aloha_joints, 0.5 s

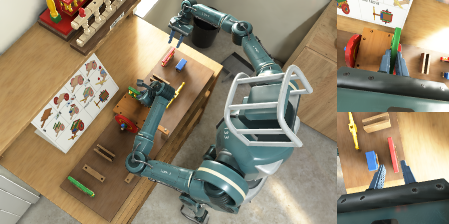R joints 77 42 -92 36 -57 81 -102, 574 -370 136, 0 51 -86, 100 0 0, 38. L joints 67 13 -77 97 -146 92 75, 527 -8 196, 58 0 -82, -1 -100 0, 13. Torso joints 465. Base. Camera 140 535 1547, 16 -37 -92, -84 -54 7
[1.162, 0.232, -1.338, 1.693, -2.555, 1.599, 1.312, 0.12, 1.349, 0.740, -1.606, 0.635, -0.987, 1.419, -1.785, 0.34, 0.465, 0.000, 0.000, 0.000]

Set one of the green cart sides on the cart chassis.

[1.152, 0.231, -1.345, 1.688, -2.567, 1.586, 1.315, 0.00, 1.348, 0.740, -1.605, 0.635, -0.986, 1.419, -1.785, 0.34, 0.465, 0.000, 0.000, 0.000]
